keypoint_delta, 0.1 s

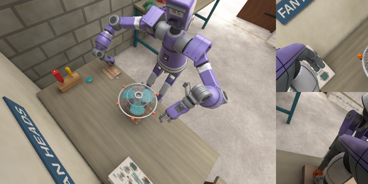R -189 1008 890, 0 100 0, 94 0 34, 3, tips 15 32 124, 16 57 125, 6 44 73, -10 40 65. L 215 681 249, -9 99 -5, 85 10 51, 64, tips 15 -7 124, 24 -86 125, 7 -87 125, -10 -40 66. Base. Camera 1040, 7 86 50, 100 -8 0

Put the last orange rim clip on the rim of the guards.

R500485500504500502496500498t501509498i501493498m500500497r500500497 L500500500504500502496499498t500500500i500500500m500500500r500500500
